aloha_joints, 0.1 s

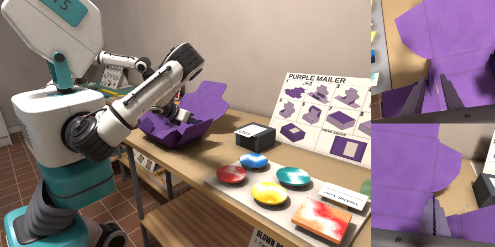R joints 123 16 -128 116 49 -67 119, 574 -81 68, 82 -5 -57, -6 -100 0, 2. L joints 129 31 -124 95 109 -58 47, 569 138 101, 37 -13 -92, -15 -98 8, 36. Torso joints 205. Base. Camera -133 -814 460, 60 72 -35, 74 -66 -8
[2.250, 0.547, -2.169, 1.657, 1.894, -1.011, 0.826, 0.28, 2.153, 0.273, -2.231, 2.023, 0.863, -1.174, 2.079, 0.02, 0.205, 0.000, 0.000, 0.000]

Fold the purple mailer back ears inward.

[2.184, 0.517, -2.188, 1.631, 1.849, -0.954, 0.845, 0.28, 2.145, 0.267, -2.235, 2.029, 0.841, -1.193, 2.104, 0.00, 0.206, 0.000, 0.000, 0.000]
